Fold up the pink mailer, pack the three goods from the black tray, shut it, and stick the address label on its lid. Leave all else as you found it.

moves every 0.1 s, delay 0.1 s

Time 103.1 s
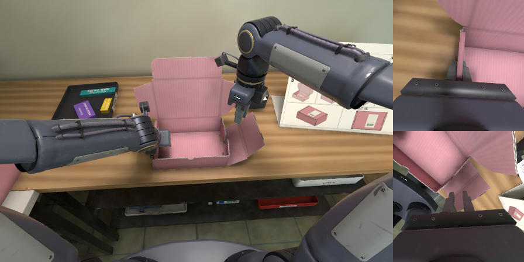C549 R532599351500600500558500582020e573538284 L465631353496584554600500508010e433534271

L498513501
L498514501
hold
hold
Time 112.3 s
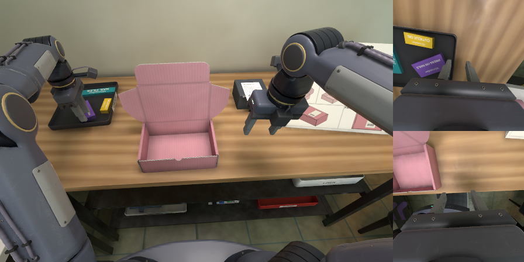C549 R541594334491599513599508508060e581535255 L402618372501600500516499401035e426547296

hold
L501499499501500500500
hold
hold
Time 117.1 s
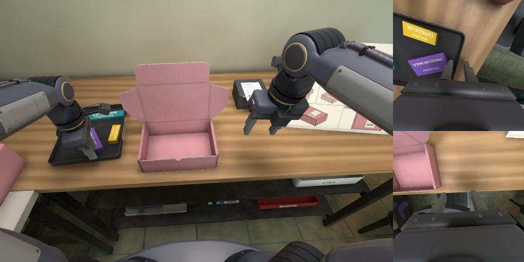C549 R541594334490599513599509508060e581536255 L420621335500600500540500408030e425534262

L489492514500452500538e510500515
L488497516500453500500
L486499517500452500500
L486500516500452500500
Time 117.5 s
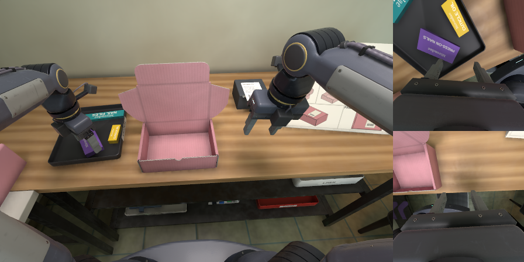C549 R541594334490599513599509508060e581536255 L415618341500600500589500455076e428534267

L487500516500453500500
L488500516501453500500
L487500516501453500500
L487500516500453500500
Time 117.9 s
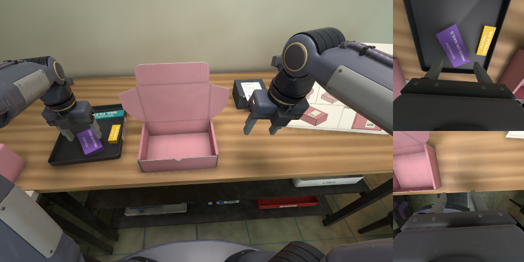C549 R541594334490599513599509508060e581536255 L410619348500600500598500521076e431536276

L490500513500462500500
L495500507500481500500e508503511
hold
hold
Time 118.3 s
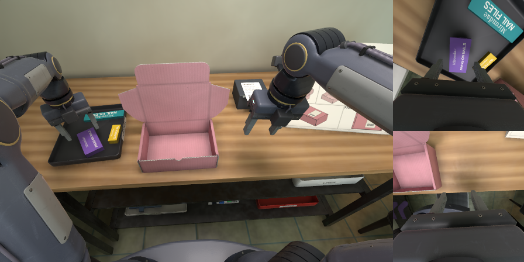C549 R541594334490599513599509508060e581536255 L406619352500600500580500560076e434538283

hold
hold
hold
L501500499
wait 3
L501514499
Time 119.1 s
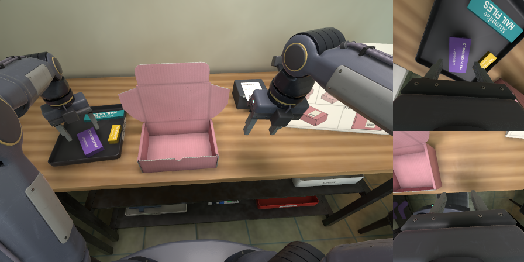C549 R541594334490599513599509508060e581536255 L406619352500600500580500559076e435538283

L502527499
L502531499
L501524499
L500516498
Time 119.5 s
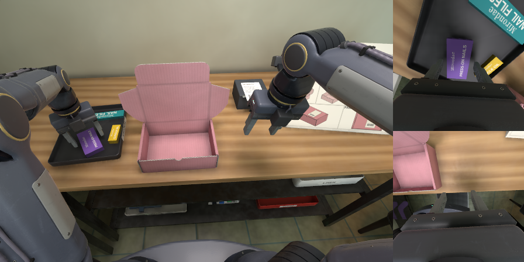C549 R541594334490599513599509508060e581536255 L407629352500600500580500559076e435539286

L500509499
L500504499
hold
hold
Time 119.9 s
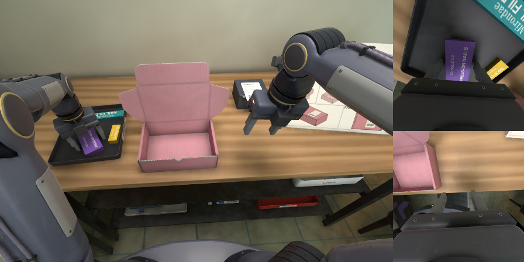C549 R541594334490599513599509508060e581536255 L407633352500600500581500559076e435540288

L500499499500500500497
hold
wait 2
L500499500501500500497
hold
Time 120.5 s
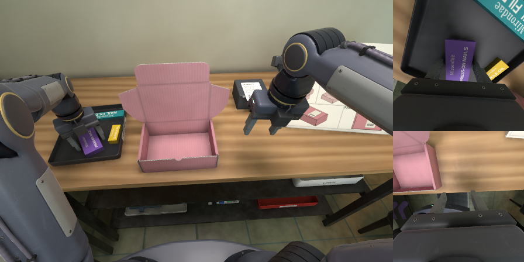C549 R541594334490599513599509508060e581536255 L407633352500600500581500559073e435540288

L500499499500500500497
hold
L500500499500500500497
hold
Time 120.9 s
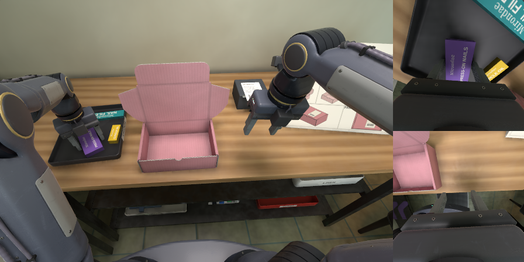C549 R541594334490599513599509508060e581536255 L407633352500600500581500559067e435540287

L500499499500500500497
hold
L500499499500500500497
hold
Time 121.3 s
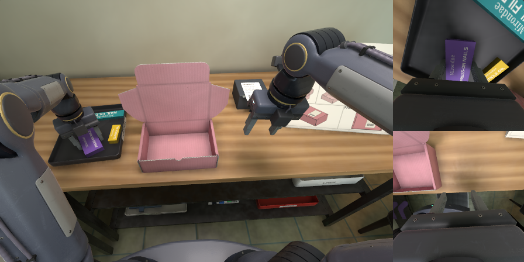C549 R541594334490599513599509508060e581536255 L407633352500600500581500559061e435540287

L500500499500500500497
hold
L500497499
L500483499
L500469500
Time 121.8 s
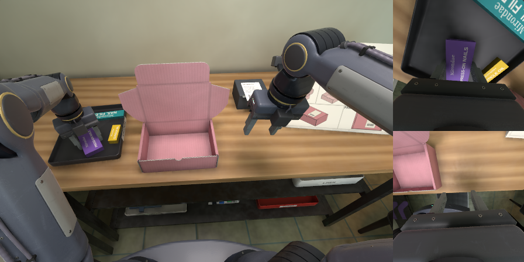C549 R541594334490599513599509508060e581536255 L407632352500600500581500559057e435540287

L500474500
L501489499
hold
hold
